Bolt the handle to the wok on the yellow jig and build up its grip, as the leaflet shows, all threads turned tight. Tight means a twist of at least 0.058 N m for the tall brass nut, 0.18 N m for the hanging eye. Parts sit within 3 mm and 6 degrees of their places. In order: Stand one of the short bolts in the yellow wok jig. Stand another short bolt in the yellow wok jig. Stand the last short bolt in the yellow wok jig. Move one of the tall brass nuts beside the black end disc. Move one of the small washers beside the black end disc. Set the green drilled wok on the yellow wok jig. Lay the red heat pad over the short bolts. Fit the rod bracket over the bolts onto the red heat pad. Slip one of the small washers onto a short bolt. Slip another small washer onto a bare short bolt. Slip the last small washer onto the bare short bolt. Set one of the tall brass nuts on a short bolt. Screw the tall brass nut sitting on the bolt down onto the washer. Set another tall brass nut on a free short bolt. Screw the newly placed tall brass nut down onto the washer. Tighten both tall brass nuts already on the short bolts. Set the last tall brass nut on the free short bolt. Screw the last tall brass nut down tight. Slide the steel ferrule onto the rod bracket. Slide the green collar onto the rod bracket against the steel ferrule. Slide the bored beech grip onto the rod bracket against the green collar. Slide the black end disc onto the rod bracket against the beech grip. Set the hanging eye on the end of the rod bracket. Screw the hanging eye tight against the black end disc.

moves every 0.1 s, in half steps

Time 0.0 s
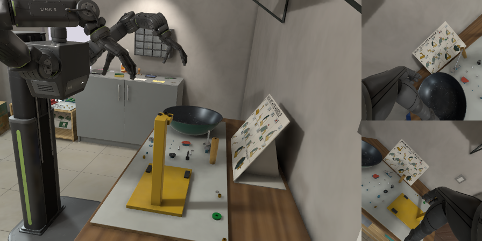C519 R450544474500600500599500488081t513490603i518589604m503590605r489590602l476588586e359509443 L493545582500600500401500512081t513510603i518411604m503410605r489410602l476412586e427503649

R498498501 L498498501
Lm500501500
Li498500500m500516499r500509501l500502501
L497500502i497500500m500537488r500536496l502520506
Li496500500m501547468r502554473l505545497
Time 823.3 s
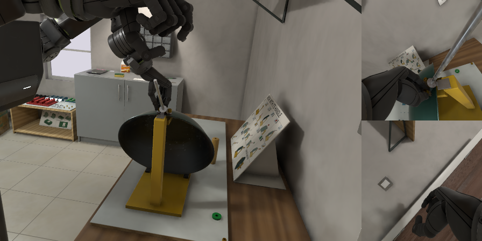C519 R497510343563577490576436489011t514523591i514556592m505536562r492534555l483533550e398526309 L487559441500600500406500467000t513467604i518451605m505465603r489460602l477458592e443480498

hold
hold
L501498504500512500500
L501498504500522500500
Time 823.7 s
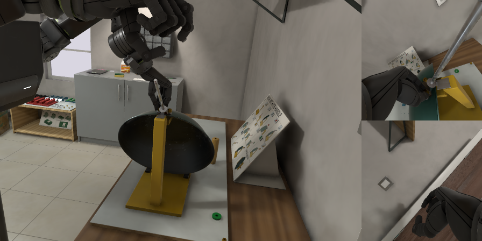C519 R497510343563577490576436489011t514523591i514556592m505536562r492534555l483533550e398526309 L487559441500600500405500470000t513467604i515451605m505465602r489460602l477458592e443480498

L501498504500520500500
L501498504500512500500
hold
hold
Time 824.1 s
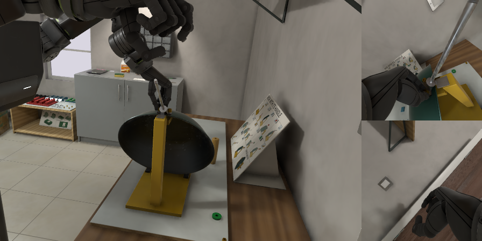C519 R497510343563577490576436489011t514523591i514556592m505536562r492534555l483533550e398526309 L487559441500600500403500477000t513467604i514451605m505466602r489460602l477458592e443480500

Lt502470483i502519491
hold
hold
hold
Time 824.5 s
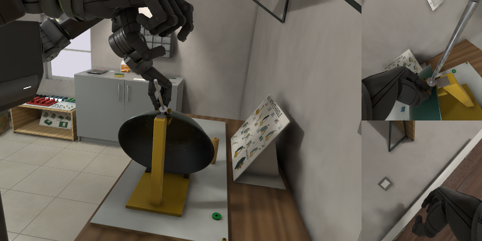C519 R497510343563577490576436489011t514523591i514556592m505536562r492534555l483533550e398526309 L487559441500600500403500477000t513467604i518451605m505465602r489460602l477458592e443480501

L501498502500508500500
L501498502499514498500
L501498502499514498500
hold
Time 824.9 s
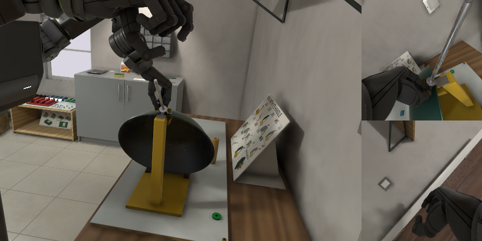C519 R497510343563577490576436489011t514523591i514556592m505536562r492534555l483533550e398526309 L487559441500600500402500482000t513467604i518451605m505465602r489460602l477458592e443481502

L501498502500504500500
hold
hold
Lt505469482m499504497r500501500l500501500
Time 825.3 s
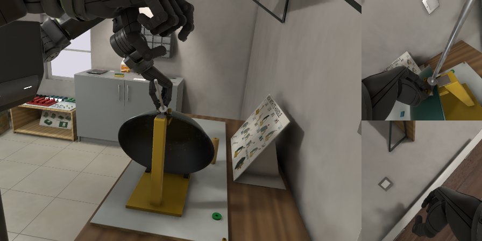C519 R497510344563577490576436489011t514523591i514556592m505536562r492534555l483533550e398526309 L487559442500600500401500483000t512465603i518453604m505464603r489460602l477458592e443481503

Li499516493
Lt505471483m499505497
hold
Lr500501500
Lt498505500i499493500
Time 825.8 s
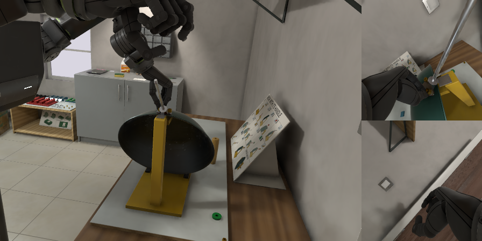C519 R497510344563577490576436489011t514523591i514556592m505536562r492534555l483533550e398526309 L487559442500600500401500483000t513464603i515458603m505463603r489461602l477459592e443481503

Lt497510501i499494500
Lt497510501i499493500
Li499493500
Li500494501m500502499
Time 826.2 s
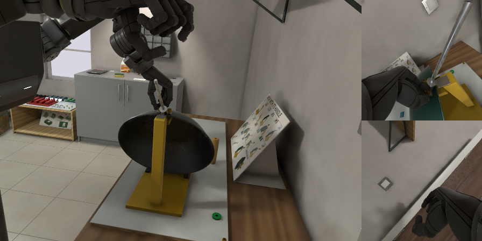C519 R497510343563577490576436489011t514523591i514556592m505536562r492534555l483533550e398526309 L487559441500600500401500484000t513472604i514450603m504468601r489461602l477459592e443481502

Li501495502
Li502500502
Li503501501
hold
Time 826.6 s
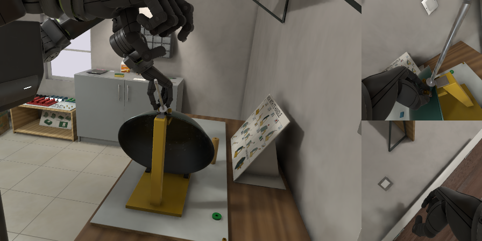C519 R497510343563577490576436489011t514523591i514556592m505536562r492534555l483533550e398526309 L487559441500600500401500484002t513472604i516447605m504468601r489461602l477459592e443481502

hold
L497498502500486500500
L497498502500474500500e503492472
L497498502500470500500
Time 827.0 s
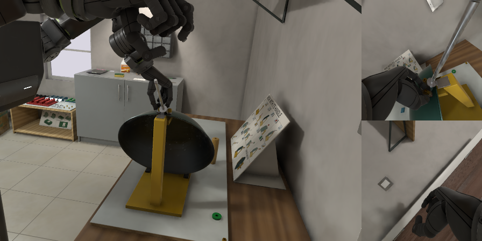C519 R497510343563577490576436489011t514523591i514556592m505536562r492534555l483533550e398526309 L487559441500600500403500475002t513472604i517447605m504468601r489461602l477459592e443480501

L498500501500474500500
L497500502500484500500
hold
hold
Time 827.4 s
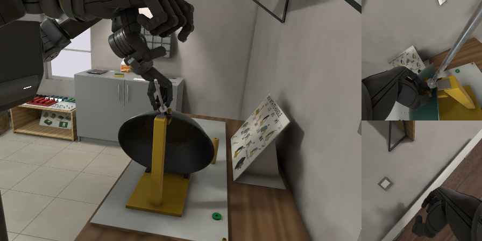C519 R497510343563577490576436489011t514523591i514556592m505536562r492534555l483533550e398526309 L487559441500600500406500466002t513472604i517447605m504468601r489461602l477459592e443480497

hold
hold
L498498501
hold
Lt500502501m499481505r500488500l500489500
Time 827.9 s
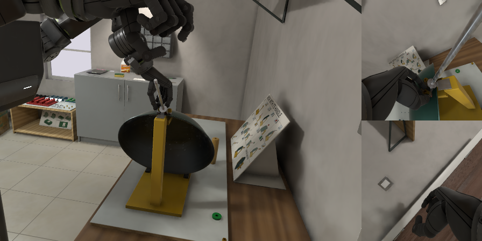C519 R497510343563577490576436489011t514523591i514556592m505536562r492534555l483533550e398526309 L487559441500600500406500466002t513472604i517447605m504468601r489461602l477459592e443480497

Lm499482504l500488500
Ll500490500
Lm500492501r500494500l500494500
hold
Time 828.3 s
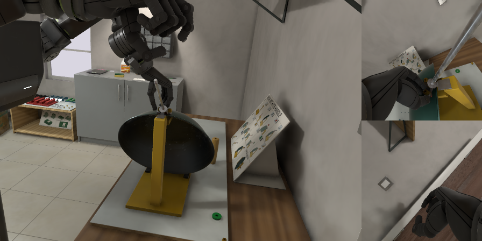C519 R497510343563577490576436489011t514523591i514556592m505536562r492534555l483533550e398526309 L487559441500600500406500466013t512474605i517447605m503449605r489449602l476447592e443480497

hold
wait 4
L498500501500502500500
L498500501500504500500
hold
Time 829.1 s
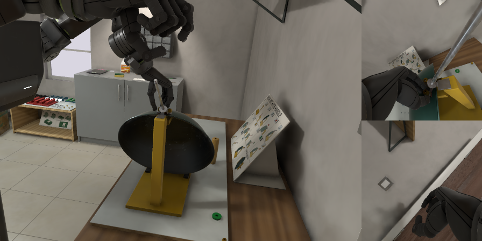C519 R497510343563577490576436489011t514523591i514556592m505536562r492534555l483533550e398526309 L487559441500600500406500467014t513474605i517447605m504448605r489447602l476446592e443480497

hold
hold
hold
hold
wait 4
